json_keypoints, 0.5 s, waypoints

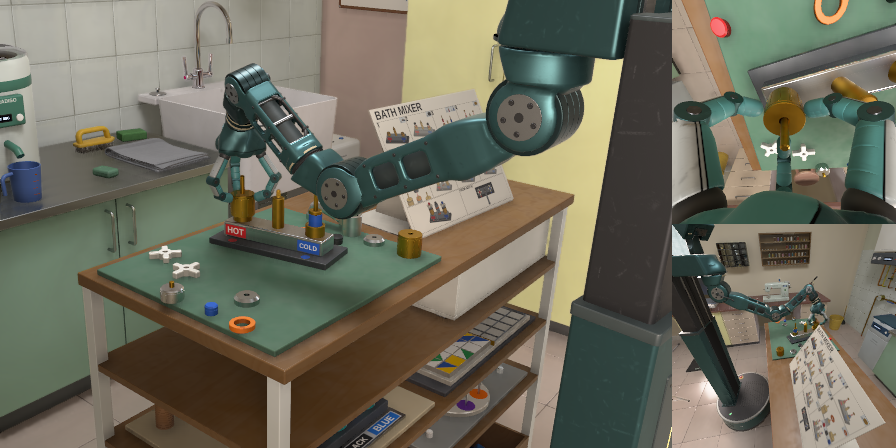R 659 43 100, 0 0 -100, -88 47 0, 50, tips 0 -35 139, 29 17 138, -28 16 137. Base. Camera -417 900 568, 65 -68 -35, -71 -70 4
{"arm": {"points": [659.3, 43.0, 220.0, 690.4, 26.3, 100.0, 628.0, 59.1, 100.0], "thumb": [0.0, -35.0, 138.6], "index": [29.0, 16.7, 138.5], "middle": [-27.8, 16.1, 137.0]}, "base": [0.0, 0.0, 0.000]}

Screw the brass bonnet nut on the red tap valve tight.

{"arm": {"points": [658.2, 41.9, 219.1, 689.6, 35.9, 99.1, 626.9, 46.8, 99.0], "thumb": [0.0, -32.8, 137.4], "index": [26.9, 15.4, 136.8], "middle": [-23.2, 13.4, 136.4]}}
